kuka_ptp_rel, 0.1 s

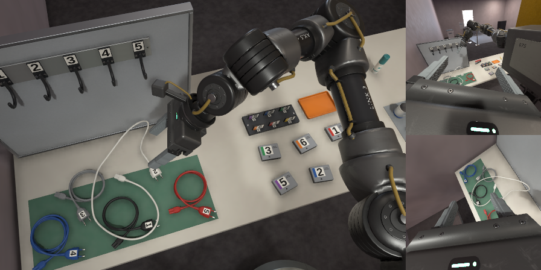R joints 78 105 -56 131 -71 -2 -43, 389 -552 409, 64 -2 -77, -25 -95 -18, 76. L joints 65 27 -23 112 -66 37 -115, 422 51 583, -34 -94 -7, -89 34 -31, 110. Torso joints 805. Camera 410 -260 1042, -18 -41 -89, -95 30 5

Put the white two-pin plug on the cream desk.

R: PTP_REL {A1 -2.01, A2 -1.27, A3 -1.87, A4 -0.36, A5 -0.01, A6 -3.92, A7 3.23}
R: GRIP(69.0)
